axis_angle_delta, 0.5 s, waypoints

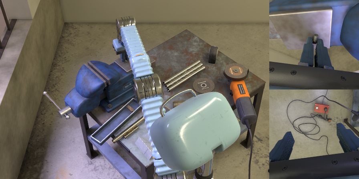R 451 21 775, 0 0 -100, 0 100 0, 94. L 337 792 615, 8 25 -96, -95 31 0, 10. Camera -528 -399 1916, 42 56 -72, 76 -65 -6

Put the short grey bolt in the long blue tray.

right position: 0.0 0.0 0.0; rotation: 0.71 -0.71 -0.02 0.1
left position: -3.6 -3.4 5.0; rotation: 0.00 0.01 1.00 4.0; gripper: 0.0
